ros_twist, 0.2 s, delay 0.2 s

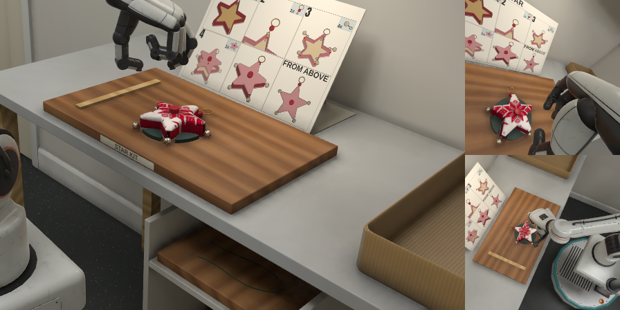R 497 143 169, 5 -2 -100, 87 -49 5, 26, tips 23 33 154, 24 100 157, 8 61 105, -14 57 94, -30 55 84. Camera -249 -832 656, 62 62 -47, 73 -67 8

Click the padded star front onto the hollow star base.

finished: true
